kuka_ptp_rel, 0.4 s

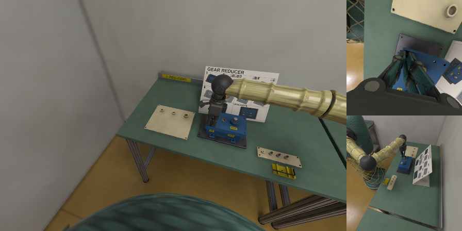R joints 93 38 83 113 90 85 -10, 659 -62 108, 0 0 -100, 100 -9 0, 8. Torso joints 676. Base. Camera 128 19 668, 68 16 -72, 24 -97 0

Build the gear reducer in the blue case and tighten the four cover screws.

PTP_REL {A1 -0.34, A2 -0.11, A3 0.35, A4 1.10, A5 -0.26, A6 -0.07, A7 44.47}
GRIP(0.0)
